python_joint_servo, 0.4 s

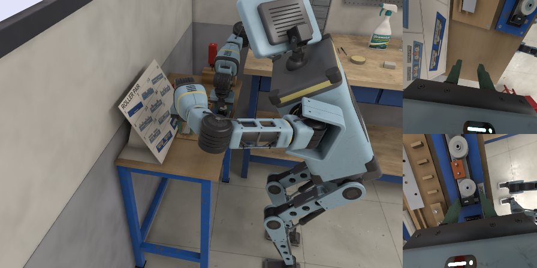R joints 136 28 -114 118 -87 87 -3, 422 -164 31, 0 -31 -95, -100 1 0, 44. L joints 132 33 -96 97 -81 89 -26, 528 143 111, 0 0 -100, -100 0 0, 37. Torso joints 338. Base. Camera 243 1217 951, 16 -78 -61, -98 -21 1
right.servo_j([2.376, 0.495, -1.983, 2.062, -1.523, 1.525, -0.049])
right.gripper.move(0.044)
left.servo_j([2.312, 0.569, -1.676, 1.697, -1.412, 1.549, -0.448])
left.gripper.move(0.037)
torso.move(0.338)
base.move(0.000, 0.000, 0.000)

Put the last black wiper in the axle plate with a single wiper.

right.servo_j([2.407, 0.524, -1.962, 2.080, -1.493, 1.550, -0.067])
left.servo_j([2.289, 0.481, -1.675, 1.641, -1.425, 1.535, -0.416])
